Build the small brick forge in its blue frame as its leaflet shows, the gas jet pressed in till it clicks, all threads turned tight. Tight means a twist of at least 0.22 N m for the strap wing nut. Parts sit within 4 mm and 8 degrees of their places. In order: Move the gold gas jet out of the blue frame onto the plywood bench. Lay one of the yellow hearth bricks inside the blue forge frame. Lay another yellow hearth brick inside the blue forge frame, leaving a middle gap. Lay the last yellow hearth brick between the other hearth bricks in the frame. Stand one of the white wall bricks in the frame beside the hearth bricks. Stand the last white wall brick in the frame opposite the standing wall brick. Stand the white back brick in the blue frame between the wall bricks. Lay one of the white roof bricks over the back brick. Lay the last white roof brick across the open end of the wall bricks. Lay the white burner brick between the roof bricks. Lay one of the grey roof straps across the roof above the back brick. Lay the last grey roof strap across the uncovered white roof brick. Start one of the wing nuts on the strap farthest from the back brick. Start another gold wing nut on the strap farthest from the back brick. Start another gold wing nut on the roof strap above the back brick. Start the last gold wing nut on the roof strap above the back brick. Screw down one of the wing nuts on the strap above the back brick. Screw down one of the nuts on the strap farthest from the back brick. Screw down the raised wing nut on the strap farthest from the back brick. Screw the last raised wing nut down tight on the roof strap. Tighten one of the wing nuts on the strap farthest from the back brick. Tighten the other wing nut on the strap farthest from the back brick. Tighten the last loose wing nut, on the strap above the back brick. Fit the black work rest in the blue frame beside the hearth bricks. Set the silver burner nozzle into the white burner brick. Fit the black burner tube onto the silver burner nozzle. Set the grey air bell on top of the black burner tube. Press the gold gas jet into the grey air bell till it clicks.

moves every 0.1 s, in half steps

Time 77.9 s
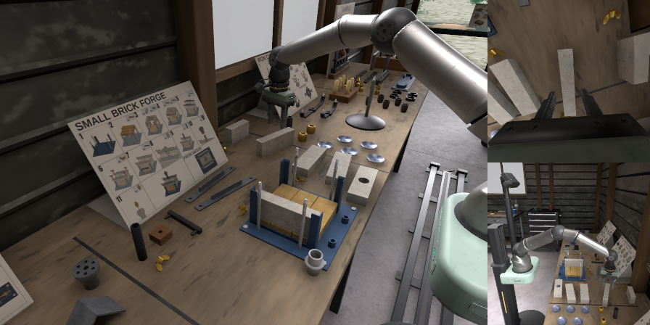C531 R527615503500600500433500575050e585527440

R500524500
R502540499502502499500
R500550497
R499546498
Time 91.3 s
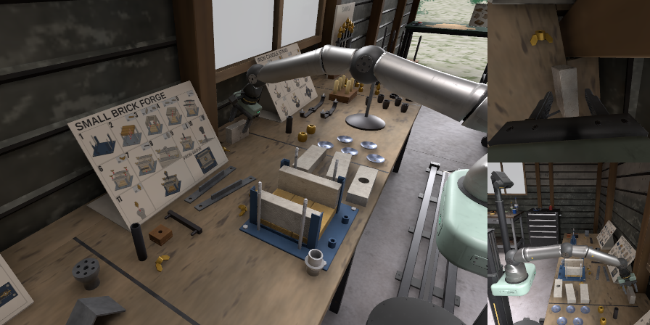C531 R491627525469592526429460558063e582552460

R495512504
R498506501
hold
hold
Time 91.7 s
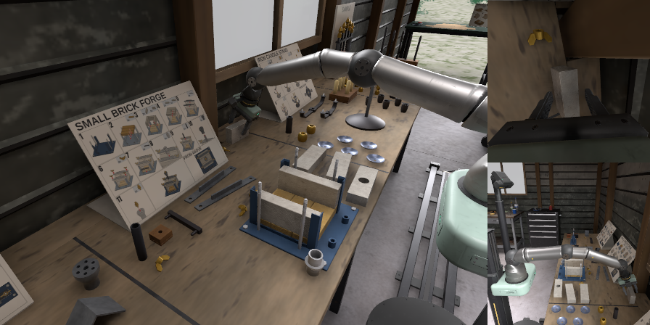C531 R490628525469591526429459558063e582554461

R500500500500500500486
hold
hold
hold
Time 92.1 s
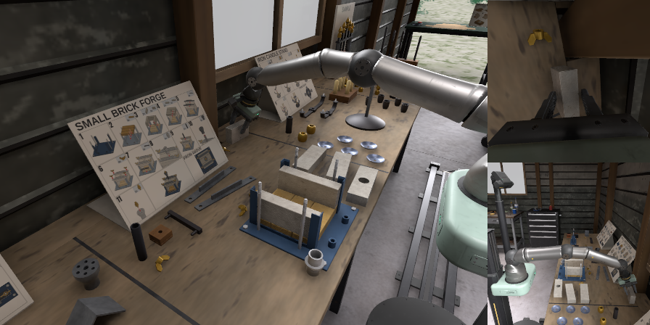C531 R490628525469591526429459558049e582554461

R500500500500500500460
R500500500500500500460
R500504500500500500490
R498508501500500500490
